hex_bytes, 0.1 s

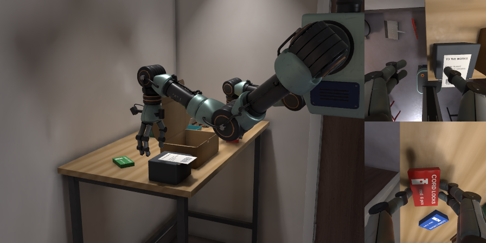R 226 508 1815, 4 98 17, -98 0 18, 51, tips 0 -34 145, 12 33 146, -12 34 146. L -100 401 1299, -1 100 2, 52 -1 86, 75, tips 0 47 146, 12 -45 146, -12 -45 146. Base. Camera 537, 0 24 97, 100 1 0

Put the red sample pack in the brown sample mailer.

87879978F7CF80977FB6E8008008008008008008008008007EE7FF7FC7EC81880B93E800800800800816801800816801800800800
